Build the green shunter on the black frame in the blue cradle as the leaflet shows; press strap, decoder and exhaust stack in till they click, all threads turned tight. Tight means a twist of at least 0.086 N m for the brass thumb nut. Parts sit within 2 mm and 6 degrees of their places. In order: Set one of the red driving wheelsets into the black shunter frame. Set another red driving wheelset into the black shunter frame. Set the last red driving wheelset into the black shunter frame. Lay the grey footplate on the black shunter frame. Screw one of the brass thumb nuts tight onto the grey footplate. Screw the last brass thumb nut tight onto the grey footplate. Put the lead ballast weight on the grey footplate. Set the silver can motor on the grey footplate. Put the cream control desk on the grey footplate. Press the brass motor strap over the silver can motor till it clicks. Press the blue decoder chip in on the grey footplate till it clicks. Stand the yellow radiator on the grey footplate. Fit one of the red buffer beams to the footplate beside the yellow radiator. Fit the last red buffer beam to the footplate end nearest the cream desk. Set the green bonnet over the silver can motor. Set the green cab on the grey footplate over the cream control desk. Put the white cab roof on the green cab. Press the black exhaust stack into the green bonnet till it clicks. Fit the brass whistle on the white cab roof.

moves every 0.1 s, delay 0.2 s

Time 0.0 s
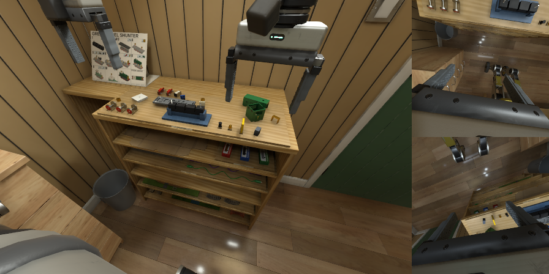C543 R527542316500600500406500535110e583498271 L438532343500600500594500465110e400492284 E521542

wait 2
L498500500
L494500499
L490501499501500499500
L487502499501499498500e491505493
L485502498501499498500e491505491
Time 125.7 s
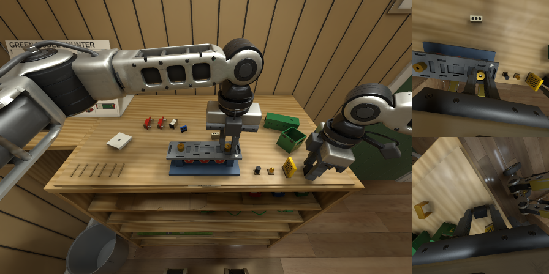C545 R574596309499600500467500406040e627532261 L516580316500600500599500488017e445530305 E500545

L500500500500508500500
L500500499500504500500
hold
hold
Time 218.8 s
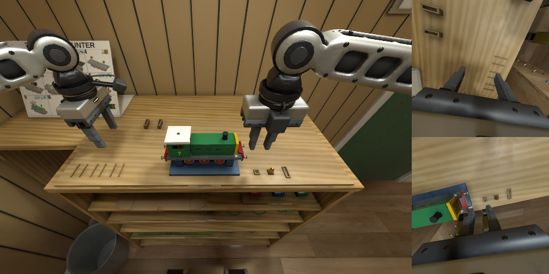C545 R539578311500600500600500502026e607529288 L433578325500600500502500400065e385533271 E500545

R519523496
R510514498
R504506499
hold
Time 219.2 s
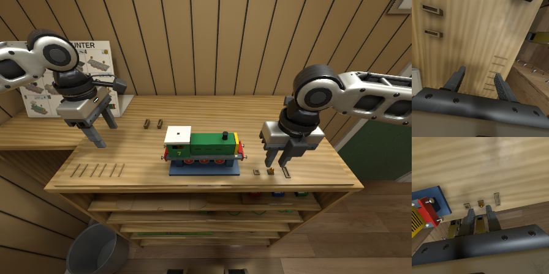C545 R548589309500600500600500502026e614534281 L433578325500600500502500400065e385533271 E500545

hold
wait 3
R499507501500501501500
R498513502
R499516501
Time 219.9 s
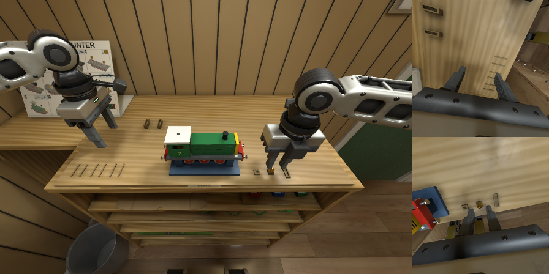C545 R548591309500600500600500501026e615535281 L433578325500600500502500400065e385533271 E500545

R499515501
R500509500
hold
hold
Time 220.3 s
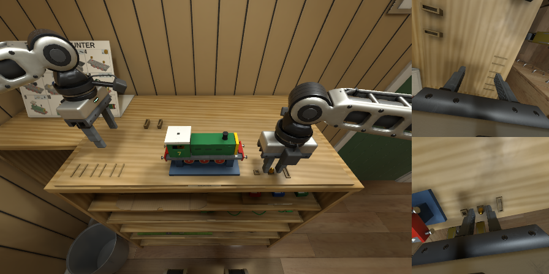C545 R548596310500600500600500501026e614537281 L433578325500600500502500400065e385533271 E500545

hold
R500500500500500500483
hold
hold
hold
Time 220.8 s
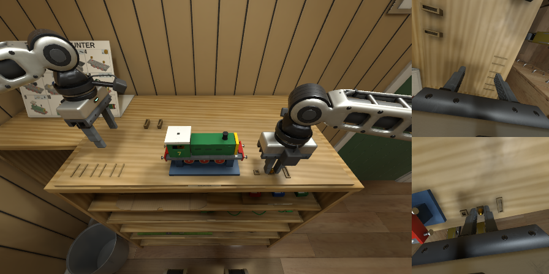C545 R548596310500600500600500501011e614537281 L433578325500600500502500400065e385533271 E500545

R500496500
R500490500500500500497
R496484500
R489479501
R479471502e484485517 Le499500500
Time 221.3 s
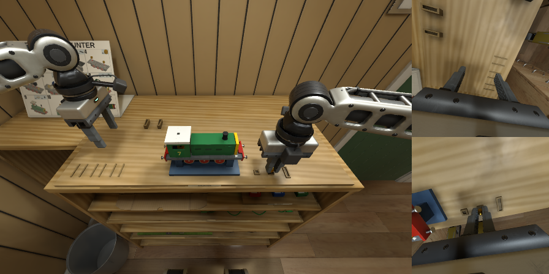C545 R548593310500600500600500501011e614536281 L433578325500600500502500400065e385533271 E500545

R468462504e475478524
R460457505
R456455505
R453457505500499500500
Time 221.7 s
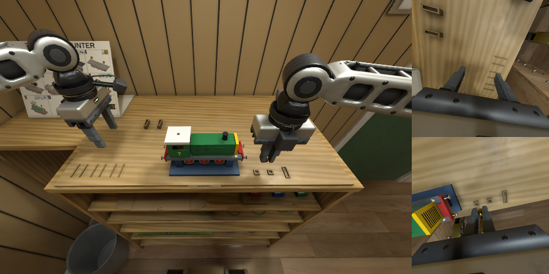C545 R537579311500600500600500501011e604527291 L433578325500600500502500400065e385533272 E500545

R451460505
R448465506
R445471507e445478515
R443483507e444483511
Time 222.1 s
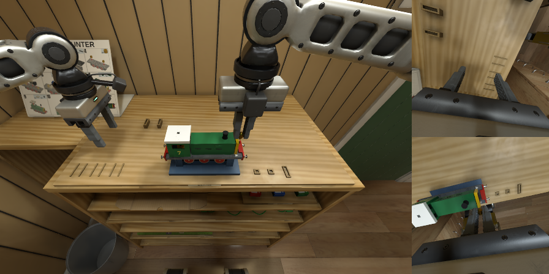C545 R516560313500600500600500502011e583517301 L433578325500600500502500400065e385533272 E500545

R444499506e446494508
R454512505e456505506
R470519504e472509504
R484518502e486507502
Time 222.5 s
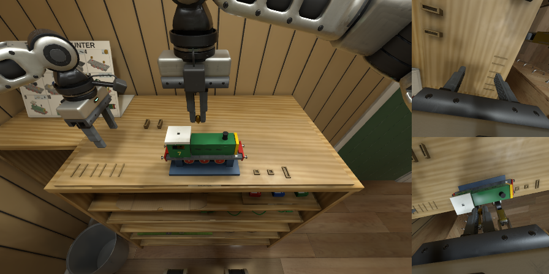C545 R492556315500600500600500502011e560514304 L433578325500600500502500400065e385533272 E500545

R493511501
R497505501
R499502501
hold
